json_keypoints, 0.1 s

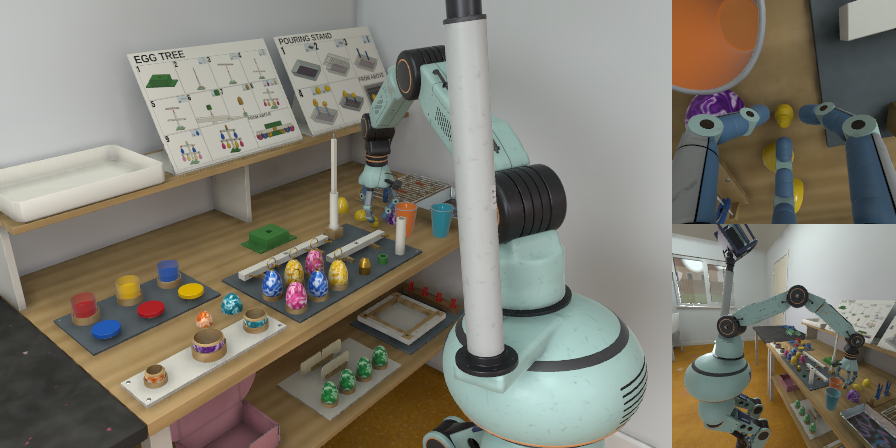R 510 -315 31, -1 0 -100, 69 72 0, 33, tips 0 -25 147, 21 12 146, -21 12 146. Base. Camera -432 883 679, 62 -68 -41, -74 -67 0
{"arm": {"points": [511.4, -314.6, 151.0, 491.9, -333.7, 31.1, 528.9, -295.4, 30.8], "thumb": [0.0, -24.6, 146.7], "index": [21.2, 12.4, 146.3], "middle": [-21.3, 12.3, 146.3]}, "base": [0.0, 0.0, 0.000]}

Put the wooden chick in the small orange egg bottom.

{"arm": {"points": [511.3, -314.5, 143.0, 491.8, -333.8, 23.1, 529.1, -295.1, 22.9], "thumb": [0.0, -24.9, 146.8], "index": [21.6, 12.5, 146.4], "middle": [-21.6, 12.5, 146.4]}, "base": [-0.2, 0.2, 0.000]}
